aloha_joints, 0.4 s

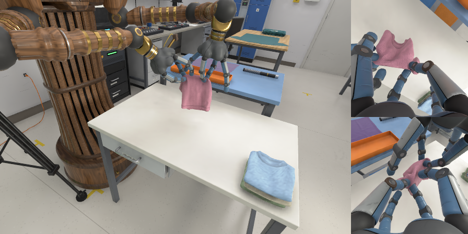R joints 34 92 -93 126 -131 49 4, 637 138 908, 46 64 -61, 40 -77 -50, 0, tips 0 -10 178, 45 0 179, 1 10 178, -48 0 179. L joints 37 96 -85 86 101 -100 -44, 728 188 910, -12 0 -99, 8 100 -1, 1, tips 0 11 179, 116 0 177, -3 -10 177, -115 0 177. Torso joints 118. Base. Camera 1063 -553 1231, -45 69 -57, 81 58 6
[0.642, 1.681, -1.476, 1.503, 1.763, -1.751, -0.763, 0.00, 0.000, 0.011, 0.179, 0.116, 0.000, 0.177, -0.003, -0.010, 0.177, -0.115, 0.000, 0.177, 0.592, 1.608, -1.622, 2.200, -2.281, 0.849, 0.077, 0.00, 0.000, -0.010, 0.178, 0.045, 0.000, 0.179, 0.001, 0.010, 0.178, -0.048, 0.000, 0.179, 0.118, 0.000, 0.000, 0.000]

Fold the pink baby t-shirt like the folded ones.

[0.646, 1.678, -1.472, 1.498, 1.749, -1.762, -0.853, 0.00, 0.000, -0.011, 0.164, 0.115, 0.000, 0.178, 0.000, 0.017, 0.158, -0.114, 0.000, 0.178, 0.525, 1.584, -1.606, 2.207, -2.364, 0.983, 0.202, 0.00, 0.000, 0.014, 0.161, 0.046, 0.000, 0.179, 0.000, -0.024, 0.151, -0.048, 0.000, 0.179, 0.118, 0.000, 0.000, 0.000]
